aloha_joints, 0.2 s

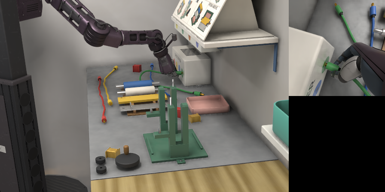R joints -12 51 17 74 41 -60 142, 364 -593 873, 77 -4 -64, -58 -45 -67, 4, tips 9 29 104, 13 52 105, 6 38 53, -8 36 47, -19 35 43. Torso joints 782. Base. Camera -1305 -1495 1447, 79 51 -34, 53 -85 -5
[-0.207, 0.890, 0.295, 1.288, 0.713, -1.051, 2.486, 0.05, 0.009, 0.029, 0.104, 0.013, 0.052, 0.105, 0.006, 0.038, 0.053, -0.008, 0.036, 0.047, -0.019, 0.035, 0.043, 0.782, 0.000, 0.000, 0.000]

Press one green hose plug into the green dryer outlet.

[-0.117, 0.904, 0.241, 1.229, 0.691, -1.082, 2.557, 0.00, 0.015, 0.060, 0.088, 0.019, 0.021, 0.088, 0.005, 0.037, 0.053, -0.009, 0.036, 0.047, -0.018, 0.035, 0.043, 0.782, 0.000, 0.000, 0.000]
